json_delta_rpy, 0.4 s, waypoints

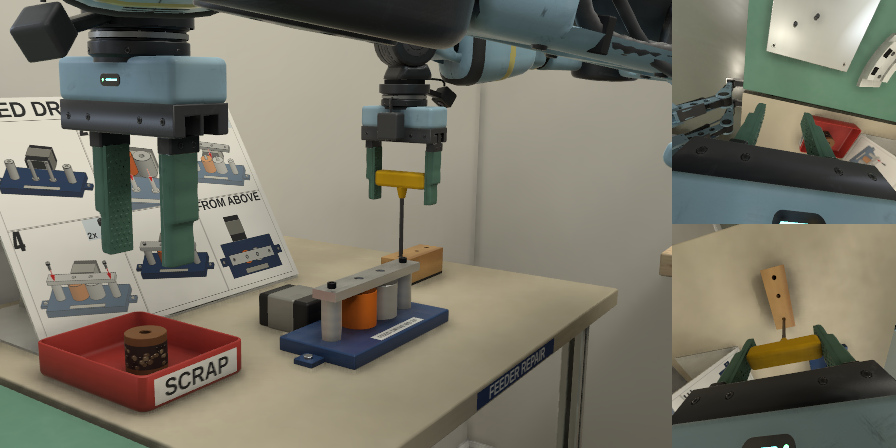R 552 -204 131, 0 0 -100, -100 5 0, 79. L 434 390 181, 1 0 -100, 100 -6 1, 50. Base. Camera 55 748 289, 53 -83 -19, -84 -54 0

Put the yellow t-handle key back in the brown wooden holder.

{"right": {"position": {"x": 0.2, "y": -0.5, "z": -6.6}, "grip": 0.63}, "left": {"position": {"x": 0.0, "y": -0.7, "z": 0.3}, "rotation": {"roll": -0.1, "pitch": 0.0, "yaw": -0.1}}}
